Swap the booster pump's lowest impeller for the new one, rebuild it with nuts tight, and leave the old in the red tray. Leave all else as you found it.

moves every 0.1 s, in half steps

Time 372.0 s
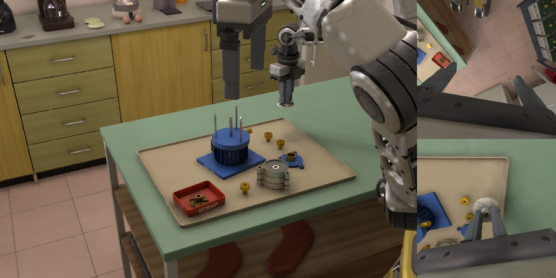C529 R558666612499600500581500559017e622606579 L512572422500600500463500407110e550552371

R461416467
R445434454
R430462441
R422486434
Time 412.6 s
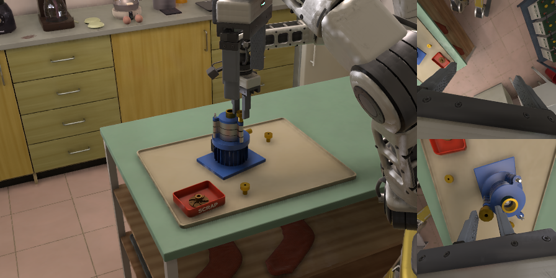C529 R519656563500600500435500576033e591600573 L512572422500600500463500407110e550552371

R500500500500388500500
R500500500500388500500
R500500500500390500500
R500500500500390500500e500498500
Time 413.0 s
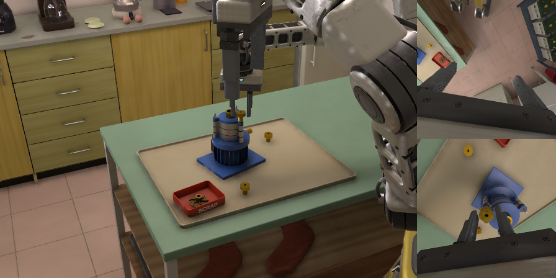C529 R519656563500600500400500505033e591601573 L512572422500600500463500407110e550552371

R500500500500388500500
R498500499500388500500
R500502500501388498500
R499500502500388500500
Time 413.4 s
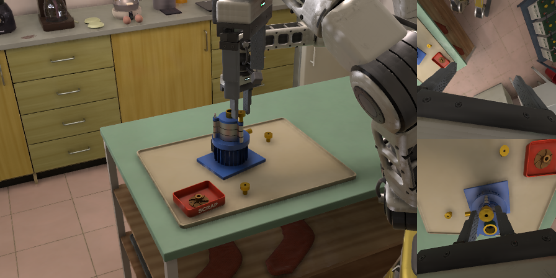C529 R519656563500600500429500430033e591602573 L512572422500600500463500407110e550552371

R500500500500388500500
R500500500500396500500e500500500
R500500500500428500500
R500500500500474500487
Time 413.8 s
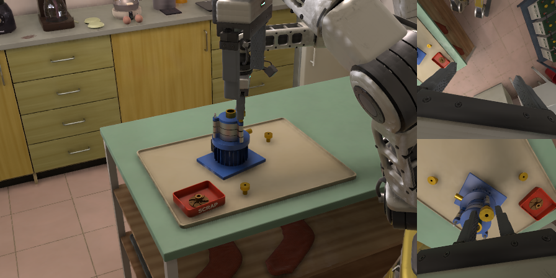C529 R519656563500600500491500400033e591602573 L512572422500600500463500407110e550552371

R500500500500536500500
R500500500500586500500
R500500500500608500500
R500500500500612500491e501490498
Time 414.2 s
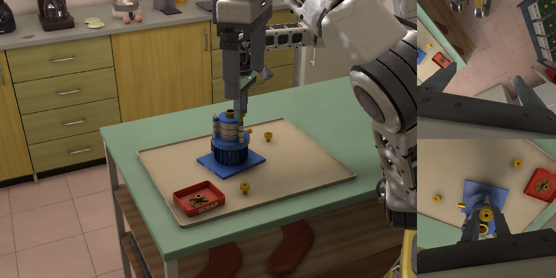C529 R519656563500600500455500411025e591602573 L512572422500600500463500407110e550552371

R500500500500614500500
R500500500500614500500
R500500500500612500500
R500500500500612500500
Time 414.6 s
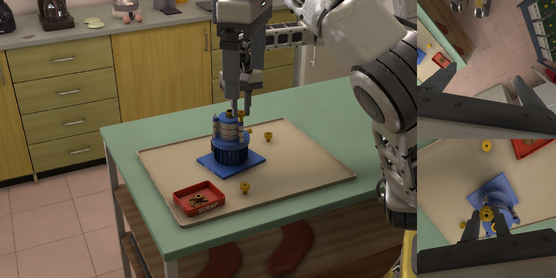C529 R519656563500600500401500483025e591601573 L512572422500600500463500407110e550552371

R500500500500614500500
R500500500500614500500e501490498
R500500500500614500500
R500500500500614500500
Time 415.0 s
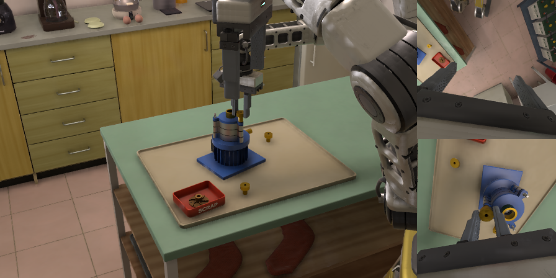C529 R519656563500600500422500562025e591600573 L512572422500600500463500407110e550552371

R500500500500612500500
R500500500500612500500e501490498
R500500500500614500500
R500500500500614500500
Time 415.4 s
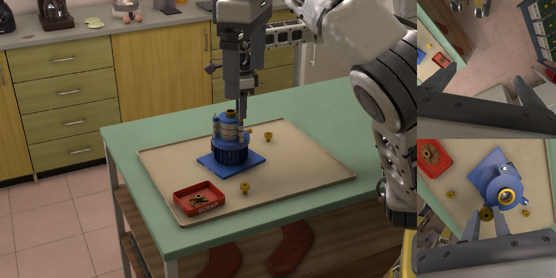C529 R519656563500600500493500600025e590598573 L512572422500600500463500407110e550552371

R499500502500614500500
R499500502500612500500
R499500502500612500500e502486496
R499500502500614500500
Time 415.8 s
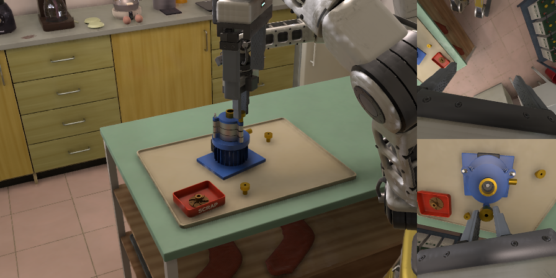C529 R519656563500600500569500573025e590597572 L512572422500600500463500407110e550552371

R499500502502614501500
R499500502502614501500
R499500502500614500500
R499500502500614500500
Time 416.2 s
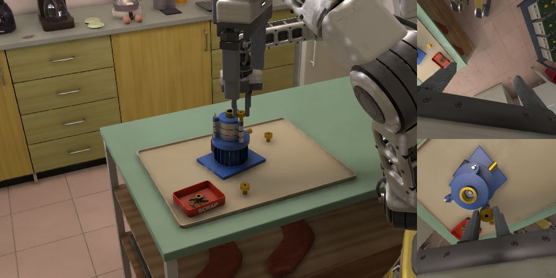C529 R519656563500600500600500508025e590596572 L512572422500600500463500407110e550552371

R500500500500612500504
R500500500500612500500e500486496
R500500500500614500500
R500500500500606500500
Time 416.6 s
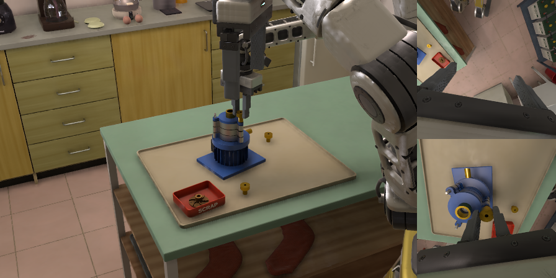C529 R519657563500600500573500432024e590593571 L512572422500600500463500407110e550552371

R500500500500566500500
R500500500500524500500
hold
hold
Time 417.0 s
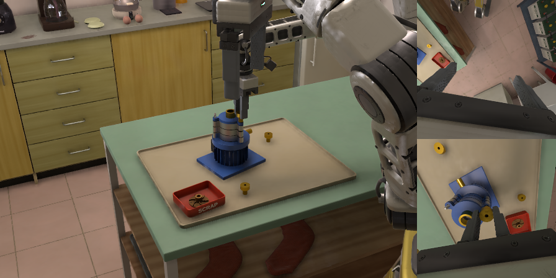C529 R519657563500600500541500409024e590593571 L512572422500600500463500407110e550552371

R500500500500454500510
R500500500500408500509
R500500500500390500500
R500500500500390500500e499504502
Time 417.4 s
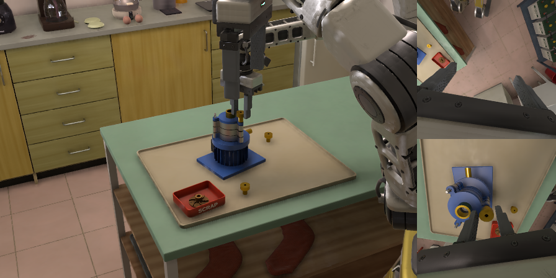C529 R519656563500600500581500442033e591595572 L512572422500600500463500407110e550552371

R500500500500388500500
R500500500500388500500
R500502500500388500500
R499500502500388500500
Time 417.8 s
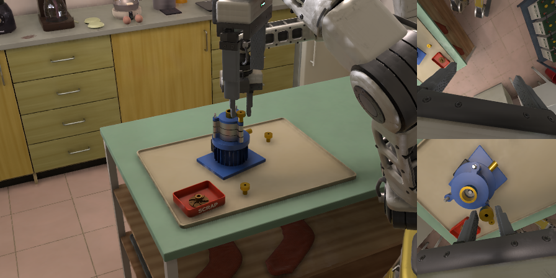C529 R519657563500600500598500520033e590596572 L512572422500600500463500407110e550552371

R499500502500388500500
R500500500500388500500e500502500
R500500500500388500500
R500500500500388500500
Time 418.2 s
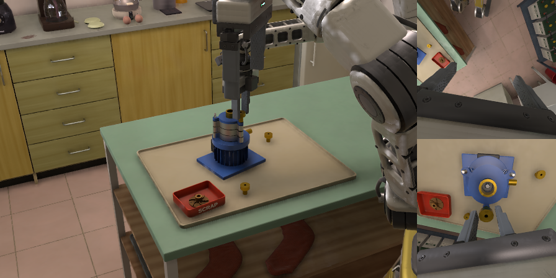C529 R519657563500600500561500580033e590597572 L512572422500600500463500407110e550552371

R502500501500388500500
R500500500500388500500
R501500498500388500500e500500500
R500500500500388500500
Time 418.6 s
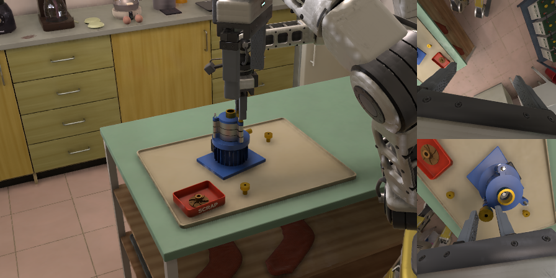C529 R519657563500600500473500596033e591599573 L512572422500600500463500407110e550552371

R498498499500386500500
R500502500500388500500
R500500500500388500500
R500500500500388500500
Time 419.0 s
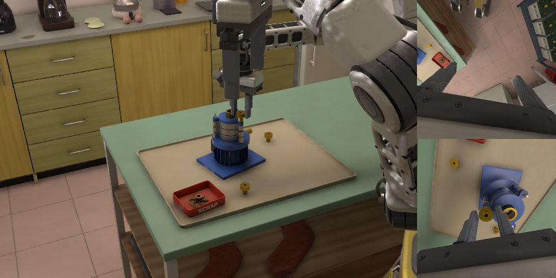C529 R519657563500600500411500545033e591600573 L512572422500600500463500407110e550552371

R500500500500388500500e500500500
R500500500500388500500
R500500500500388500500
R500500500500388500500
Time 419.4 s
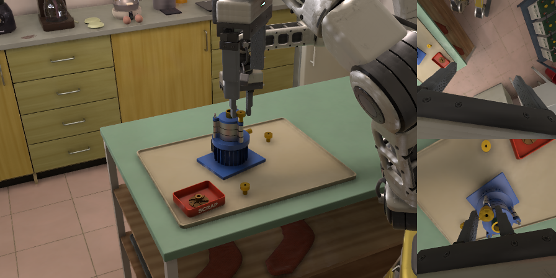C529 R519657563500600500406500465033e591601573 L512572422500600500463500407110e550552371

R500500500500388500500
R500500500500388500500e500500500
R500500500500388500500
R500500500500394500500
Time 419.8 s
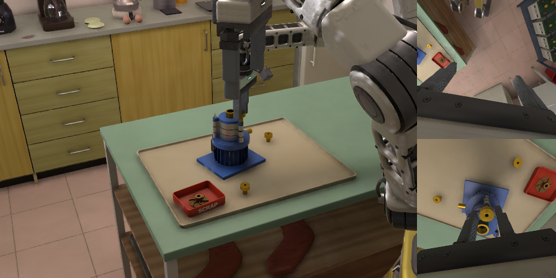C529 R519656563499600500462500407033e591602573 L512572422500600500463500407110e550552371

R500502500501428498500
R500500500501474498487
R500500500500534500500
R500500500500584500500
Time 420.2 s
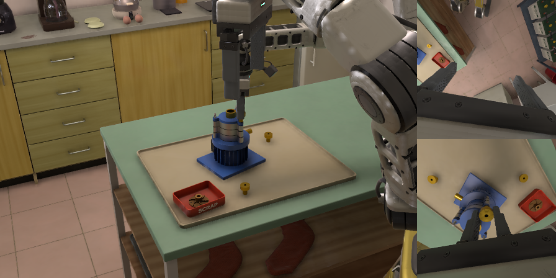C529 R519657563500600500490500401026e590603573 L512572422500600500463500407110e550552371

R500500500500610500500e503492499
R500500500500614500500
R500500500500614500500
R500500500500612500490
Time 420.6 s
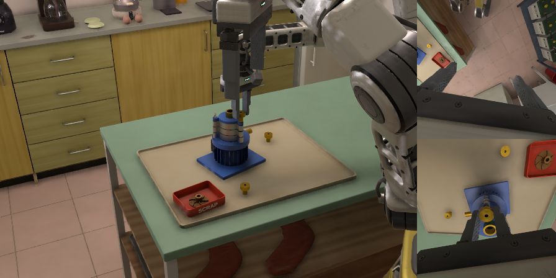C529 R519657563500600500416500445026e590602573 L512572422500600500463500407110e550552371

R500500500500612500500
R500500500500614500500e501490498
R500500500500614500500
R500500500500614500500
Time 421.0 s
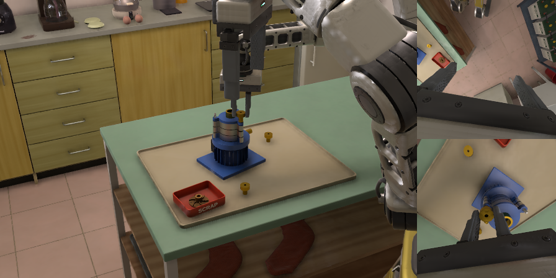C529 R519657563500600500403500525025e591600573 L512572422500600500463500407110e550552371

R500500500500614500500
R500500500500612500500
R500500500500612500500e501490498
R500500500500614500500
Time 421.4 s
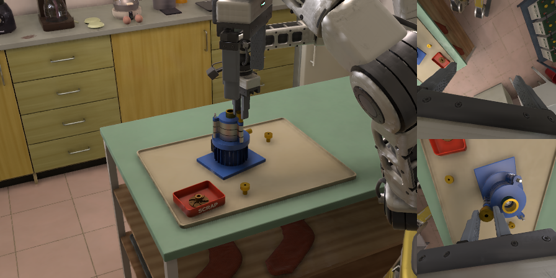C529 R519657563500600500444500583025e591599573 L512572422500600500463500407110e550552371

R500500500500614500500
R500500500500614500500
R500500500500612500500e499490497
R500500500500612500500
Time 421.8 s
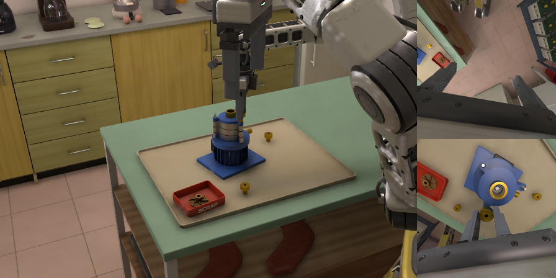C529 R519657563500600500534500594025e591598572 L512572422500600500463500407110e550552371

R500500500500614500500
R500500500500614500500
R500500500500614500500
R500500500500614500500e499488497
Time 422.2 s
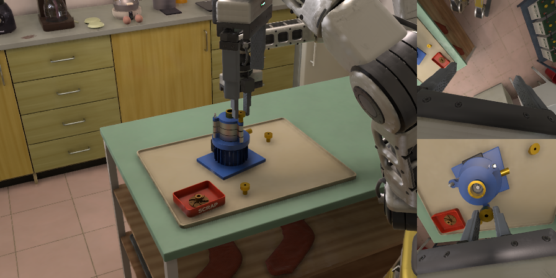C529 R519657563500600500592500538025e591597572 L512572422500600500463500407110e550552371

R500500500500612500500
R500500500500612500500
R500500500500614500500
R500500500500614500500
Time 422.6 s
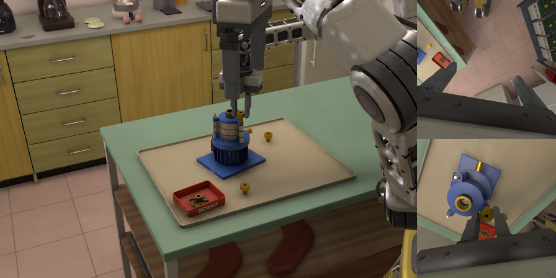C529 R519657563500600500590500457025e590595572 L512572422500600500463500407110e550552371

R500500500500612500500e500486496
R500500500500606500500
R500500500500568500500
hold
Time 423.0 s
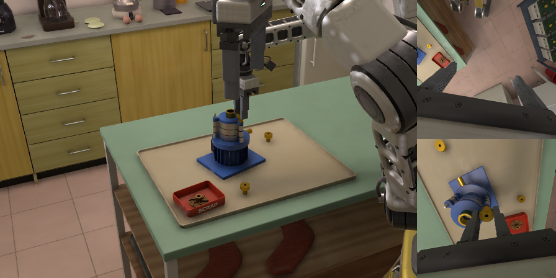C529 R519657563500600500542500409025e590593571 L512572422500600500463500407110e550552371

R500500500500504500500
hold
hold
R500500500500454500510
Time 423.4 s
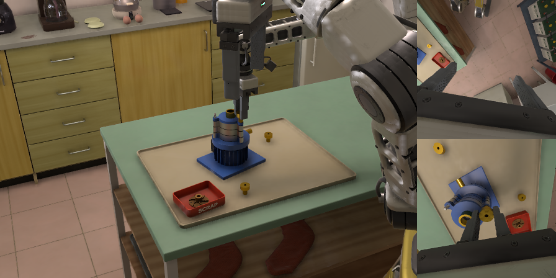C529 R519657563500600500543500410028e590593571 L512572422500600500463500407110e550552371

R500500500500408500508
R500500500500388500500
R502500501500388500500
R500500500500388500500e502504501
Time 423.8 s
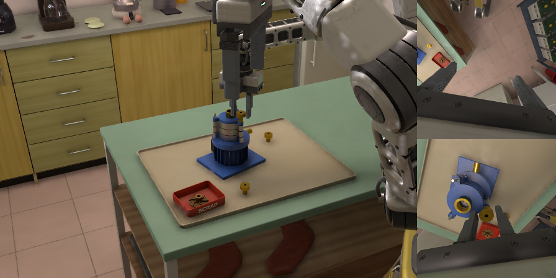C529 R519657563500600500595500469033e591595572 L512572422500600500463500407110e550552371

R500500500500386500500
R499500502500386500500
R499500502500388500500
R500500500500388500500
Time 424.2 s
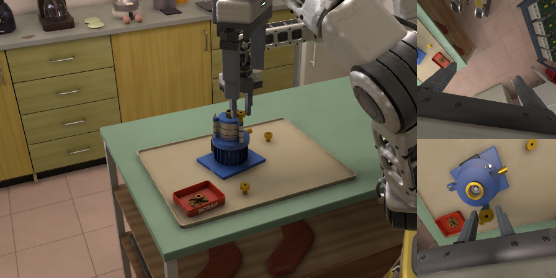C529 R519657563500600500592500540033e590597572 L512572422500600500463500407110e550552371

R500500500500388500500e502502501
R500502500500388500500
R500500500500386500500
R500500500500386500500
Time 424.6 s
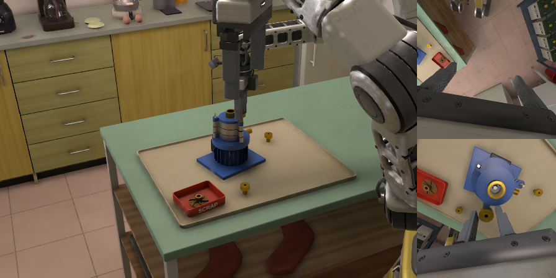C529 R519657563500600500532500595033e590598572 L512572422500600500463500407110e550552371

R500500500500388500500
R500500500500388500500e502502501
R500500500500388500500
R500498500500388500500
